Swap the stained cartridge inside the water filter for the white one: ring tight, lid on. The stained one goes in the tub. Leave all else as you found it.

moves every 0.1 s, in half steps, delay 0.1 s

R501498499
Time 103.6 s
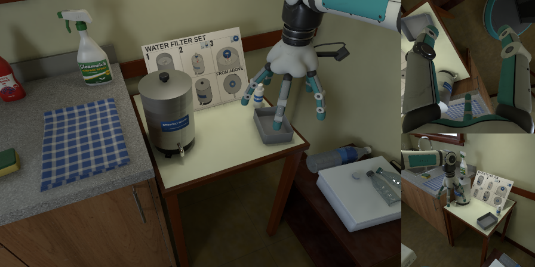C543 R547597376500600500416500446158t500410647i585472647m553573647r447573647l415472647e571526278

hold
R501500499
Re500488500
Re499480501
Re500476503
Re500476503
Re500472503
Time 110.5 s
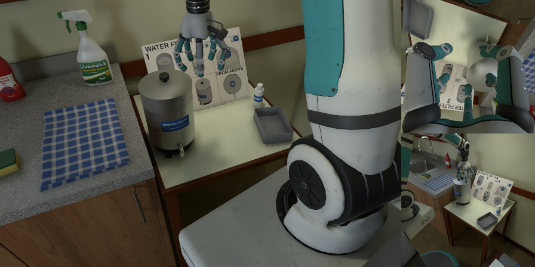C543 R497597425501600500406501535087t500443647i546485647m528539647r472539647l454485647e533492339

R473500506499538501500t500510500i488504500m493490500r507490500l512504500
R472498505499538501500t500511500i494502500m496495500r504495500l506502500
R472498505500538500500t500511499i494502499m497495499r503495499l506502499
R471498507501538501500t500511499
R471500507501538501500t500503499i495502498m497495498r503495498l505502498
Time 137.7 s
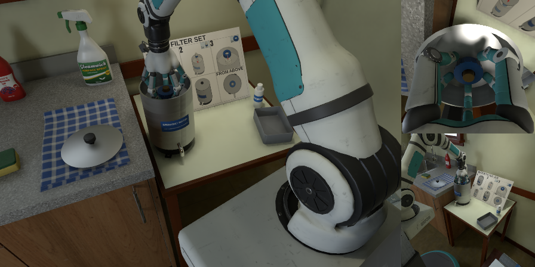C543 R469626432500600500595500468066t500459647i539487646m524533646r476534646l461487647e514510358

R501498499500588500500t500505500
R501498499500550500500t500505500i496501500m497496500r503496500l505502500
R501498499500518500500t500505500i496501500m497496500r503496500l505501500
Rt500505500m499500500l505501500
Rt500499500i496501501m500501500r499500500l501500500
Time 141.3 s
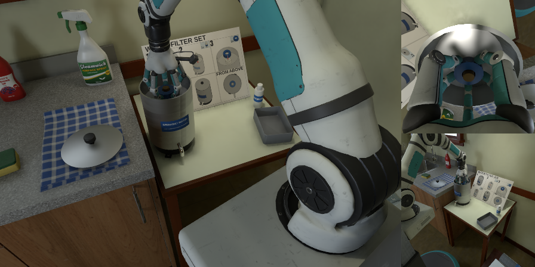C543 R469626432500600500415500447051t500468646i531490645m521527646r480528646l469490646e515510358

R500496497501394501500
R500496497501394501500
R500496497500394500500t500522489i471510484m479474483r520475484l530510483
R500496497501394499500t500507498i491503497m493492497r507492497l510503497
R502496496500400500500t500499500i500500501m500500501r500500501l500500501
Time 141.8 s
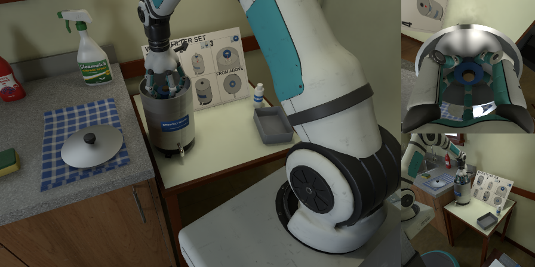C543 R469625432500600500496500400051t500468646i532490645m521527646r480528646l469490646e515510358

R503496497500432500500i500499500m500501500r500501500l499500500
R501498499500470500500t500500499i500500499
Rt500500499i500500499m500500499r500500499l500501499
Rt500498499i502500499m501502499r499502499l498500499
R503498497501512501500t500495500i505499500m503504500r497504500l494499500
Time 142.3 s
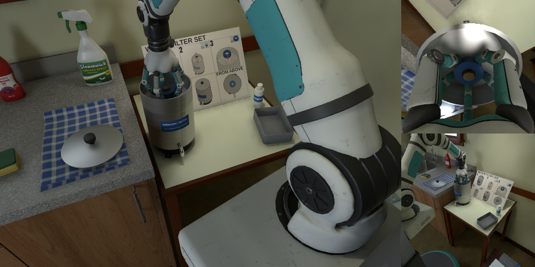C543 R469625432500600500537500407056t500465646i535489646m522529647r479530646l467489646e514510358

R503498497501526501500t500494500i506498500m503505500r496505500l493498500
R503498500500552500500t500496501i504499501m501503501r498503501l496498501
R501498501500576500500i501500500m500501500r499501500l498499500
R503498500500586500500i499500500
R503498497500588500500i499500500r500499500
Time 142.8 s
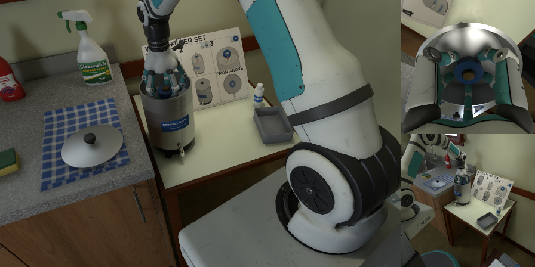C543 R469625432500600500485500401066t500459647i539487646m524533647r476534646l461487646e515509357

R503498500500590500500
R503498500500590500500t500502500m499499500l501500500
R503498500500590500500t500505500i496501500m497496500r503497500l504501500
R501498499501584501500
R501498499501556501500t500505500m497496500r503497500l504501500
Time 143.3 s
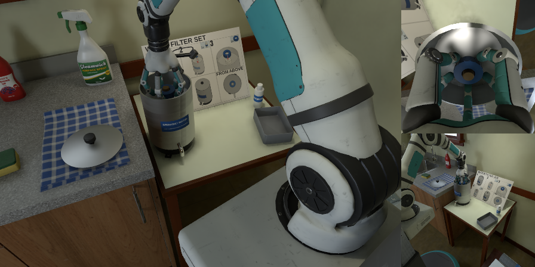C543 R469625432500600500418500443060t500463647i537488646m522531646r478531646l464488646e515509357

R503498497500524500500t500505500i496501500m497496500r502496500l504502500
Rt500500499m497496500r502496500l504502500
R501498499499502501500t500499499i496502500m500500501r502496500l504502500
Rt500502499i501500500m500499499r500501500l500499500
R503498500500500500500t500515496i484506494m490486493r510487494l516505494
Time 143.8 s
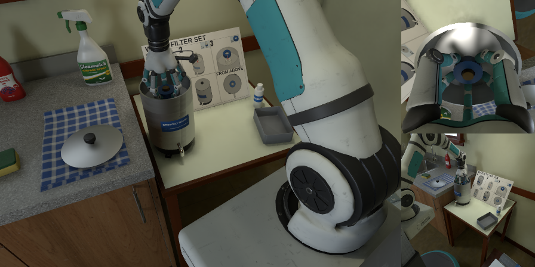C543 R469625432500600500412500453055t500463646i534488647m521528647r480528647l467489647e515509357

Rt500527489i469511483m479472482r519474483l531510483
R501498499t500534482i459514472m474464471r525465472l541513472
R501498499500498500500i460513473r524466473
R501496499500484500500t500532482i460512474m475465472
R501494499500464500500l539512474
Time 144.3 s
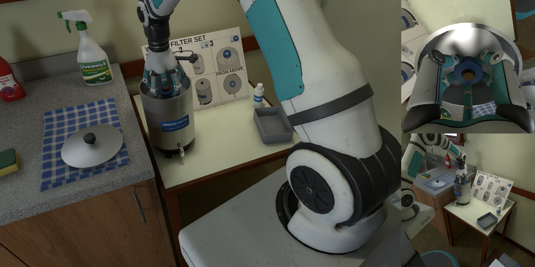C543 R469625432500600500413500451050t500466646i532490645m519527646r481526645l469490645e514510358

R501494499501440501500l539513474
R501494499501422501500
R501492499500414500500
R501492499500412500500
R501492499500412500500
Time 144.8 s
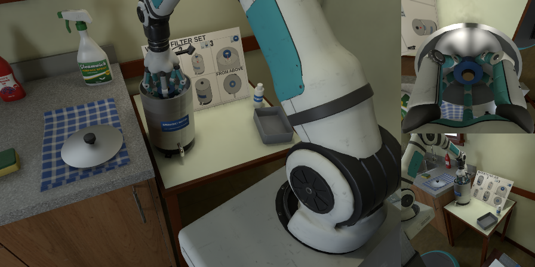C543 R469625432500600500459500409050t500467646i532491645m519527646r480526645l469489645e515509357

R501490499500412500500
R501490499500412500500i460510474r525468474l539514474
R503490500500418500500
R504496499500448500500
hold
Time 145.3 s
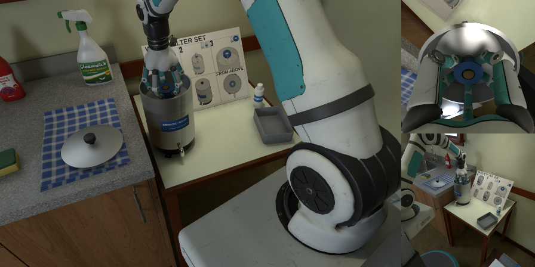C543 R469624432500600501536500407050t500467646i532490645m519527646r481527645l469491645e515509357

hold
hold
hold
R501482499
R501464499
R501444499r523466474l539511474
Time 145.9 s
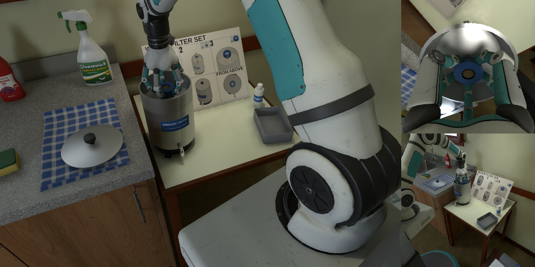C543 R469622432500600501536500407050t500467646i532490645m520527646r482527645l469491645e515508357

R509436497499502501500
R537438493499506501500
R571452486500510500500
R597472478500510500500
R608488476500510500500
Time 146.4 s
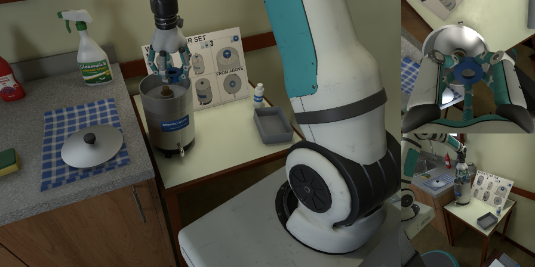C543 R478608430500600501532501405050t500467646i532490645m519527646r481526645l469490645e521501350

R613498474499510499500
R610502474500510497500
R581506479502508496500
R539506489500506497500
R509502497i459509474m476464473l539513474
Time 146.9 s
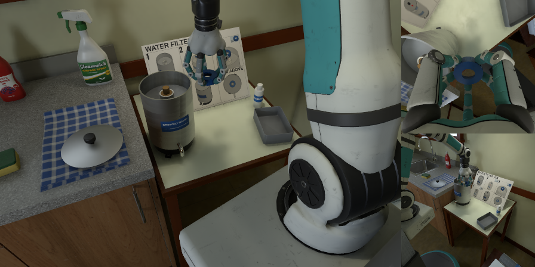C543 R504608424501600501524501403050t500467646i532490645m519527646r481526645l469490645e533493342

hold
hold
hold
Rt500524488i468508482m481472481r519474482l531510482
R501496499t500509497i488503496m493489496r507490496l512503496
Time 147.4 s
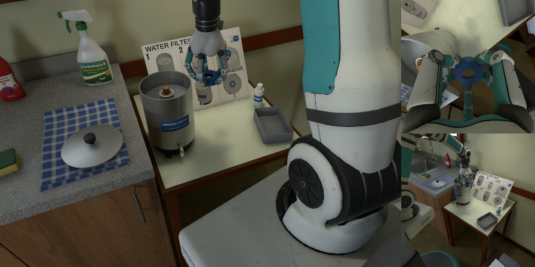C543 R504609424501600501523500403050t500467646i532489645m520527646r481527645l469491645e533493342

Rt500499500i500501500m499500500r500499500l500499500
Ri501500500m500501500r499500500
Rr499500500l500500499
Rt500500499i500500499m500500499r500500499l500500499
Rt500498500i501499500m501502500r499502500l498500500
Rt500493500i506498500m504506500r496506500l493498500
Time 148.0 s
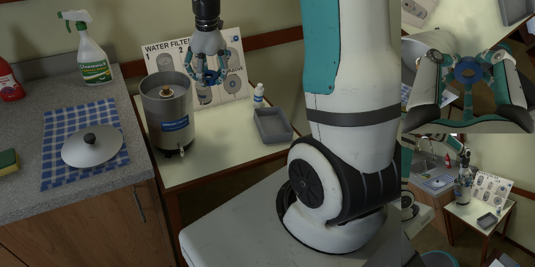C543 R504608424501600501523500403056t500464646i535489646m521529646r480529646l466489646e533493342

Rt500491500i508497500m505507500r494507500l491497500
R501492499t500495500i506498500m504505500r496505500l494498500
R501478499i502499500
R501454499
R501426499
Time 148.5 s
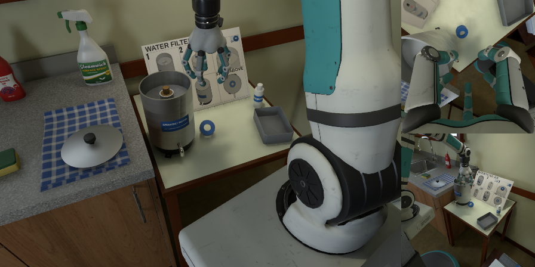C543 R504605424501600500523500403071t500456646i541486646m526535646r475535646l459487646e534493341

R500406497t500502500i498501500m498498500r501498500l502500500
R500398497t500506500i495502500m496495500r503495500l505501500
R501394499t500509500i492503500m494492500r505493500l508502500
R501394499t500511501i490503501m493491501r506491501l510503501
R501394499t500511500i490503500m493491500r506491500l510503500
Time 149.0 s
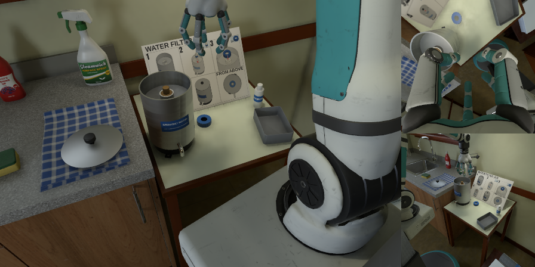C543 R503580424501600501523501403058t500463646i536488646m522530647r478530646l464488646e537489332

R499394499t500505500i490503500m497496500r506492500l510503500
R499396499t500505500i495502500m497496500r503496500l504501500
R500418497503500500500t500503500i496502500m498497500r502497500l504501500
R503458497t500506498i494502497m495493497r504495497l506502497
Rt500501500i499500500m499498500r501499500l500501500
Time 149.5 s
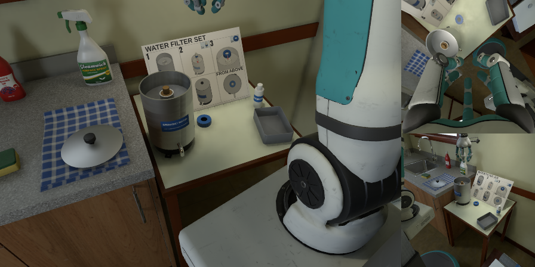C543 R503555424501600502523502403038t500473647i526492646m516522647r484522647l474491646e538487327

Rl500500501
hold
Ri501500501l500500501
hold
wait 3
R496514498
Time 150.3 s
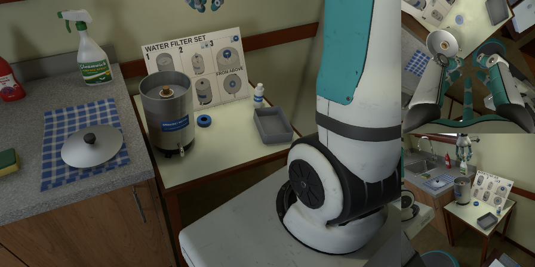C543 R503555424501600502523502403036t500474647i525492647m515521647r485521647l475492647e538487327

R486530499
R476544501
R470552500
R469558502
R472558502
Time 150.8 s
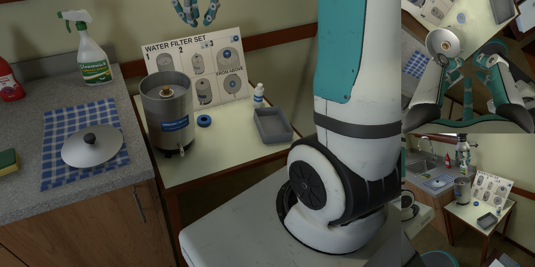C543 R497566424501600502523502403036t500474647i525492647m515521647r485521647l475492647e536488330

R482554501
R494548500t500502500i498501500m498498500r501499500l502501500
R501542499t500505500i495502500m497495500r503496500l505502500
R503534500t500505500i495502500m496495500
R503518500t500505500i494502500m496495500r503496500l505502500
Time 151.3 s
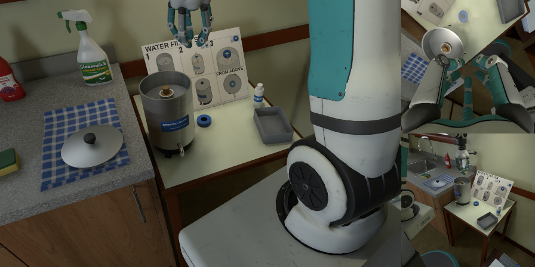C543 R493580424501600502523502403031t500477647i523493647m514518647r486519647l477493647e534490334

Rt500505500i494502500m496495500r503496500l506501500
Rt500505500i494502500m496495500r503496500l506501500
Rt500505500i494502500m496495500r503496500l506502500
R501500499t500505500i494502499m496495499r503496500l506502499
Rt500505500i494502499m496494499r503496500l506502499
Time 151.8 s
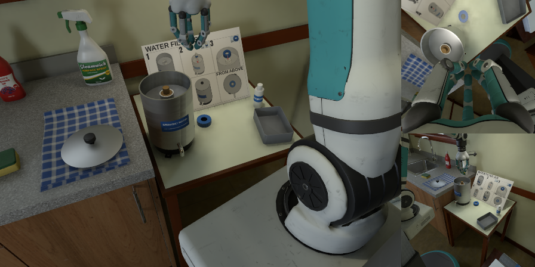C543 R493581425501600502523502403015t500484647i515495647m508512648r490514647l485495647e533490334

Rt500506500i494502500m496495500r503495500l506502500
Rt500506500i495502500m497495500r504495500l505502500
Rt500506499i493502500m496494501r504495499l506502499
R501500499t500500499i496501501m498496501r501499499l502500500
R491508503499504501500t500496498i503499498m503504497r499502498l496498498
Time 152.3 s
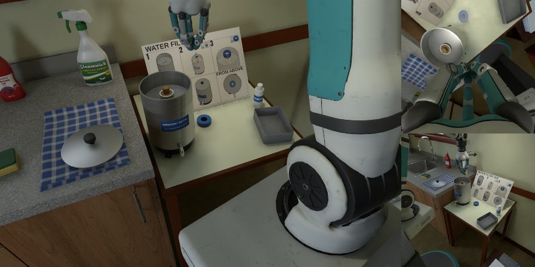C543 R493581424501600502523502403006t500489648i511497649m505508650r492510649l490497648e533490334

R477522508499508501500t500493498i507498497m507509498r497505498l493497498
R456544514499516501500t500491499i510497497m508510497r495507499l490497499
R437560518499524501500t500489500i512496499m508510499r494509500l488496500
R427570521499526501500i510497500m506507499r495507500
R427574521499528501500t500495500l494498500
